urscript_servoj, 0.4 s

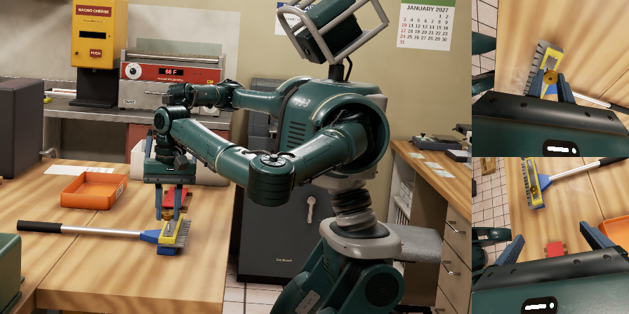R joints 87 60 -83 120 -74 55 -22, 415 -103 141, 13 65 -75, 98 -20 0, 110. L joints 72 47 -65 108 -98 105 147, 439 207 80, -1 0 -100, 100 -1 -1, 26. Torso joints 384. Base. Camera 565 1830 518, -16 -97 -18, -99 15 7
servoj([1.5219, 1.0485, -1.4509, 2.0992, -1.2941, 0.9651, -0.3897]) # right
rq_move(0) # right
servoj([1.2572, 0.8141, -1.1410, 1.8802, -1.7079, 1.8251, 2.5669]) # left
rq_move(194) # left
set_torso([0.384])
set_base([0.000, 0.000, 0.0000])

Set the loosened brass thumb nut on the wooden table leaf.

servoj([1.5204, 1.0491, -1.4521, 2.1003, -1.2961, 0.9632, -0.3899]) # right
servoj([1.3526, 0.7689, -1.2293, 1.7127, -1.7007, 1.7815, 1.7580]) # left
rq_move(217) # left
set_torso([0.385])
set_base([0.000, 0.000, -0.0001])
